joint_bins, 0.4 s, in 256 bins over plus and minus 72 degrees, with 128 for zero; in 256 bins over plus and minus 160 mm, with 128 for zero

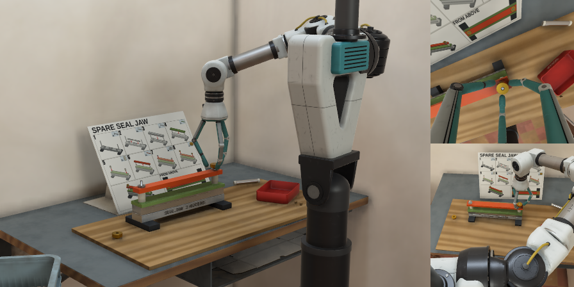R joints 99 48 -118 86 -82 70 5, 557 -255 150, 0 0 -100, -87 -49 0, 36, tips 0 -25 199, 21 12 199, -21 12 200. Torso joints 467. Base. Camera -739 1330 674, 62 -76 -22, -77 -63 0

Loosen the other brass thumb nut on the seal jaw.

134 127 121 128 132 126 211 53 128 128 128 128 128 128 128 128 128 123 128 128 128
